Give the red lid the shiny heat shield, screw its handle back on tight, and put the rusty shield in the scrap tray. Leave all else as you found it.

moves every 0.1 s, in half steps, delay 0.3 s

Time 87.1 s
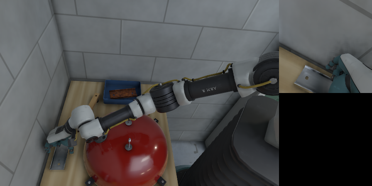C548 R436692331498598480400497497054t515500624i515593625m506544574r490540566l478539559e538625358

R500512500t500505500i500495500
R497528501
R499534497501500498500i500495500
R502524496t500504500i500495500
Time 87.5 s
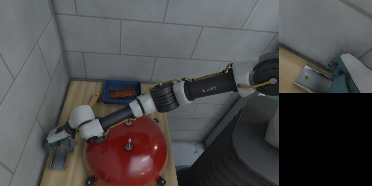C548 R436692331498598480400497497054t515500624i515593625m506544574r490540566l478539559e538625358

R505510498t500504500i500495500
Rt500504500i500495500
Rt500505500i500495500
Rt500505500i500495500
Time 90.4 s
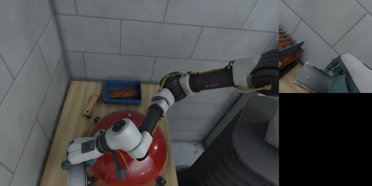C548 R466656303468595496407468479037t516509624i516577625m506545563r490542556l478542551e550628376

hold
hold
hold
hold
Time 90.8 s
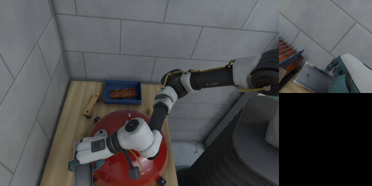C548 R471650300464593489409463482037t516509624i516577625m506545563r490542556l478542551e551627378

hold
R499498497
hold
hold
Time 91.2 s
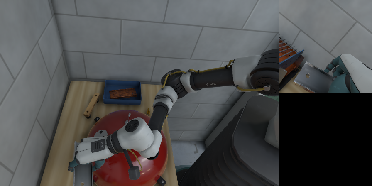C548 R471651300464593489409463482037t516509624i516577625m506545563r490542556l478542551e551627378

hold
B500500499
B496498491
B489495475
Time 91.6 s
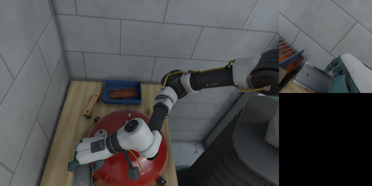C548 R470651300464593489409463482037t516509624i516577625m506545563r490542556l478542551e551627378

R503496504 B481492458
B475490445
B470488437
B469487434
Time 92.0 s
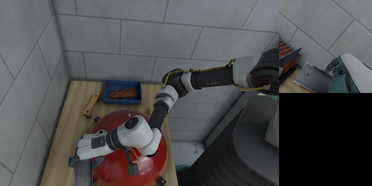C548 R470651306464593491408463485037t516509624i516577625m506545563r490542556l478542551e554627383

B470488436
B475490445
B481493457
B489495473
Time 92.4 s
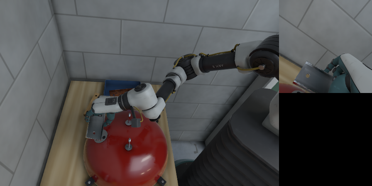C548 R476651350463593497407463502037t516509624i516577625m506545563r490542556l478542551e571626410

hold
hold
hold
hold
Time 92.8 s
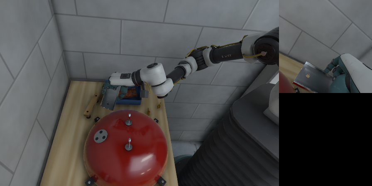C548 R485650380463593502408463514037t516509624i516577625m506545563r490542556l478542551e587628425

hold
R509476491499498497500
R515456478497496496500t503520498i501483497r499501500
R527442449495494496500
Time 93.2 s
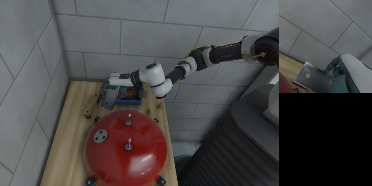C548 R484651379463593502408463514037t516509624i516577625m506545563r490542556l478542551e587627426

R541446426496492494500
R549454410495488493500
R554464404495486493500t500520498
R554474404491486487500
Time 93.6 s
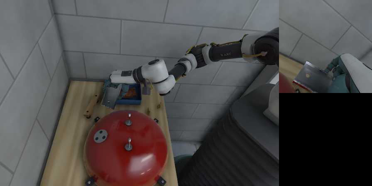C548 R487645376465594500407465513037t517509624i515577625m506545563r490543556l478542551e585626426

R551482405490486479500
R546490411489486472500t499519498
R541500422488486470500
R532512440490490471500
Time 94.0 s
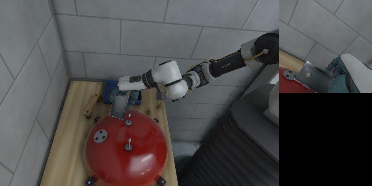C548 R497638357470595493405471506036t518509624i515577625m506545563r489543556l478542551e586641404

R525524454492492476500
R515528474495496484500
R508528488497498492500
R504516497
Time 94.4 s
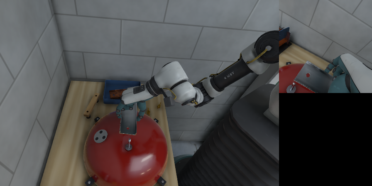C548 R505638342490598483401490500036t517510624i515577625m506545563r489543556l478542551e585647382

hold
hold
hold
Rt499519498
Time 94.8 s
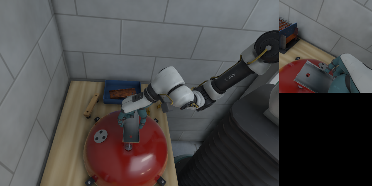C548 R507644338498598481400497498036t517510624i515577625m506545563r489543556l478542551e586647380

R504496497
hold
hold
R503496499
hold
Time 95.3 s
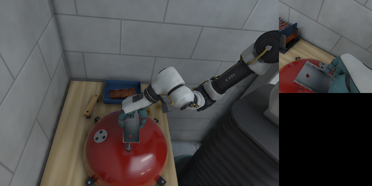C548 R507644338498598481400497498036t515510624i515577625m506545563r489543556l478542551e586648380

hold
R501498498498498499500
R497502496
R497506496
R497508496
R501508498
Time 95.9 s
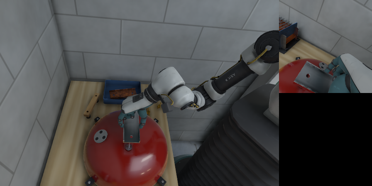C548 R507644338498598480400497497036t515510624i515577625m506545563r489543556l478542551e586647380

R501508498
R503508499
R503506499
hold
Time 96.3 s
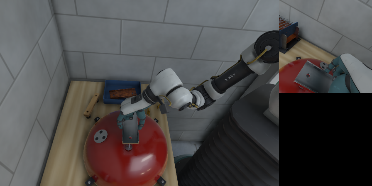C548 R506646338498598480400498497036t515510624i515577625m506545563r489543556l478542551e587648381

hold
hold
hold
R504516497
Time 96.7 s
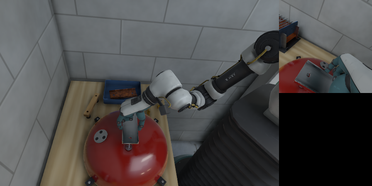C548 R506648338498598480400498497036t515510624i515577625m506545563r489543556l478542551e588648382

R503538499
R503554499
R503554499
R503548499
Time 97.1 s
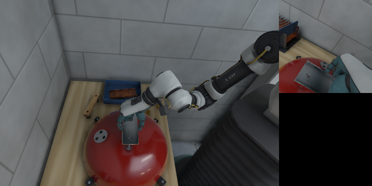C548 R506649338498598480400498497036t515510624i515577625m506545563r489543556l478542551e589648382

R503536499
R504518497
hold
R503500499
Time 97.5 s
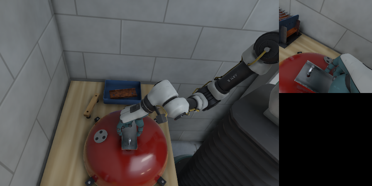C548 R506660338499598480400498497036t515510624i515577625m506545563r489543556l478542551e594650383

R503500499501500498500
hold
hold
hold
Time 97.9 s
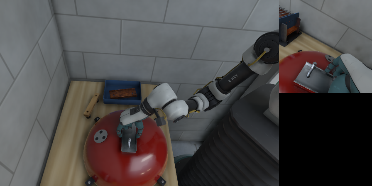C548 R506662338498598480400498497036t515510624i515577625m506545563r489543556l478542551e596650383

R503496499
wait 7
Rt500513499i501487498
Rt500504500i500496500
Rt500499500i500501500
Rt500496500i500503500
Rt500495500i500506500m500500501
Rt500492500i501511500m500499505r500498504l500500503
Rt500497500i501509500m500498507r500499503l501498505
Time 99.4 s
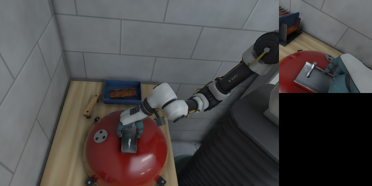C548 R506662338499598480400498497038t515509624i515580626m506545563r489543556l478542551e595650383

Ri500504500m500498508r500498507l501497505
R501492498m500500506l501498504
R501474498m500501504r500500504l500500503
R499448497501500503500r500500502l500500502
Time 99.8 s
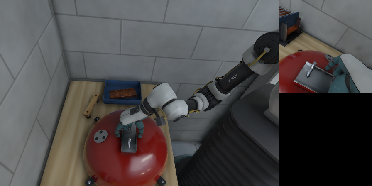C548 R507662338499598480400498497049t515503624i515590626m506543568r490541559l478541555e595650383

R491422500503502508500r500500502l500500502
R477410506506504514500m500500501
R451420518508508524500
R427444531510512529500
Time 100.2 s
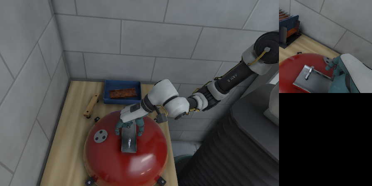C548 R506656338498598480400497497048t515504624i515589626m506544573r490541564l478539558e593650382

R414476543510512534500
R414498553509512536500
R417516564508514533500
R424526569506514525500
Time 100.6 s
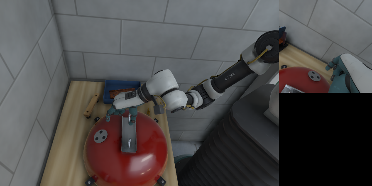C548 R494643343481597487402481502048t515504624i515589626m506544574r490541565l478539559e585647381

R427534576505514516500
R432540580504512506500
R439542584502512492500
R444544586501512480500
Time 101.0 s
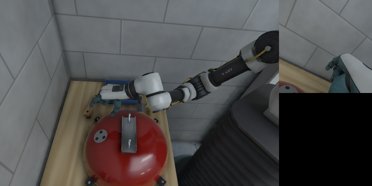C548 R477646356462592494408463509048t515504624i515589626m506544574r490541565l478539559e583644392

R450546587501512471500
R459548584501510467500
R466548583500508464500
R472548580502506465500
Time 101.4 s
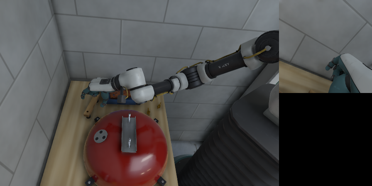C548 R465655374469595498406469516048t515504624i515589626m506544574r490541565l478539559e576637401

R483548565501506471500
R491546549502504479500
R498540530502504487500
R500530513
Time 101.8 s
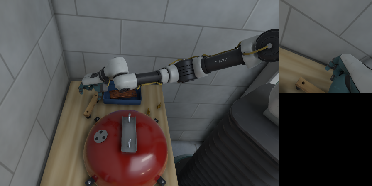C548 R459666390492600499403493521048t515504624i515589626m506544574r490541565l478539559e567630403

R504516502
R503504499
hold
hold
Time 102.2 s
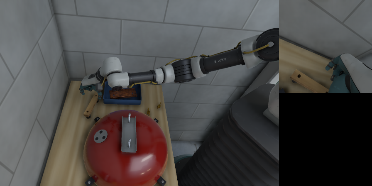C548 R459674396500600499403500523048t515504624i515589626m506544574r490541565l478539559e563628400

hold
hold
hold
R504494500
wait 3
R503514499t500505500i501497500
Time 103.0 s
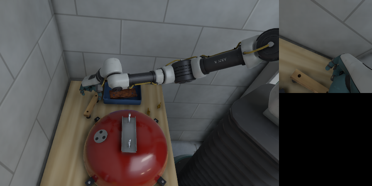C548 R459675396500600499403500523048t515504624i515589626m506544574r490541565l478539559e563628399

R503530499503498499500
R503544499t500505500i500497500
R501542498t500504500i500496500
R504540497t500504500
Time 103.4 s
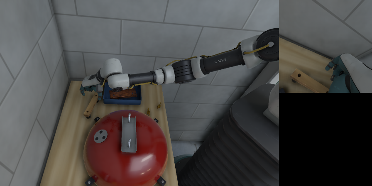C548 R459676396500600500403500523045t515506624i515588626m506544574r490541565l478539559e564628399

R503536499t500504500i500496500
R503532499t500504500i500496500
R503528499i500496500
R503518499t500503500i500495500
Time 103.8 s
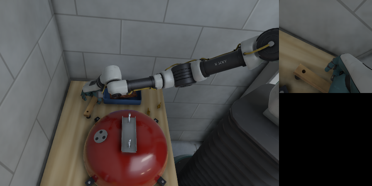C548 R459685396501600500403500523038t515511624i515584626m506544574r490541565l478539559e563630395

R503510499t500503500i500495500
Rt500504500i500495500
R503498499t500504500i500494500
Rt500504500i500494500
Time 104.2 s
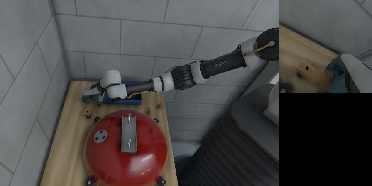C548 R459691396501600501403500523031t515515624i515578626m506544574r490541565l478539559e563630392

Rt500504500i500494500
Rt500504500i500494500
Rt500504500i500494500
Rt500504500i500494500
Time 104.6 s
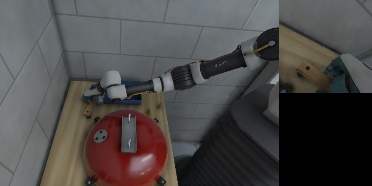C548 R459692396500600501403500523023t515519624i515572626m506544574r490541565l478539559e562630391

Rt500504500i500493500
Rt499505500i500493500
Rt500505500i500498499
Rt500506499i501492498m500500499
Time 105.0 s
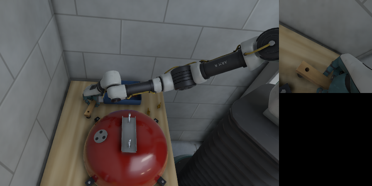C548 R459692396500600501403500523016t515524624i515565626m506544574r490541565l478539559e562630391

Rt501512497i502486495m500500497r500500497l501500498
Rt501517495i503480493
Ri503482493m500500497l501501497
Rt501519495i503481494m500500497r500500497
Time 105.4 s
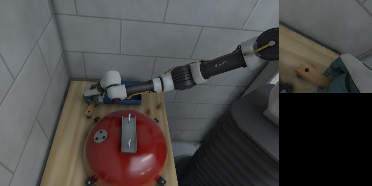C548 R459691396500600501403500523013t515526625i515563626m506544574r490541565l478539559e562630391

R504492497t502519495m500500497l501501498
R504476497500500504500m500500497r500500497l500500498
R507456495500500509500
R511444487502498519500m500500497r500501497l500500498
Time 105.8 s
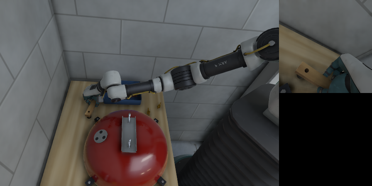C548 R459692396500600501403500523012t515526624i515561626m506544570r490541562l479540556e562630391

R517442475502494528500
R522442464501492534500m500500497r500501497l500501498
R525438454501490534500
R525434445502488528500m500500497r500501498l500501498
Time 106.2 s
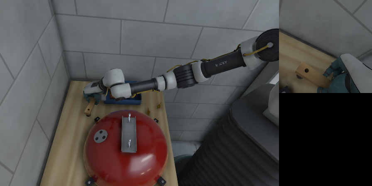C548 R459684394492600502403492522012t515526625i515561626m507544567r490541559l478540554e566632396

R526430439503486521500
R524436443501488516500
R519448452501490512500
R514460462501494507500
